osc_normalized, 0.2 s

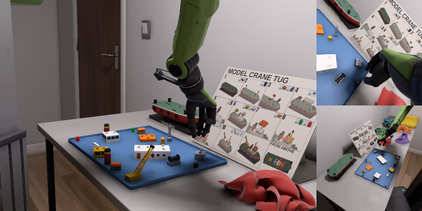R 251 -465 110, -12 -2 -99, 91 -39 -10, 18, tips 15 30 124, 24 63 125, 6 63 125, -10 40 66. Base. Camera -689 -659 397, 93 31 -22, 32 -95 2

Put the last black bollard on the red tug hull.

[-0.035, -0.003, -0.139, 0.045, -0.072, -0.022, 0.61, 0.000, 0.000, 0.000, 0.000, 0.000, 0.000, 0.000, 0.000, 0.000, 0.000, 0.000, 0.000, 0.000, 0.000, 0.000]
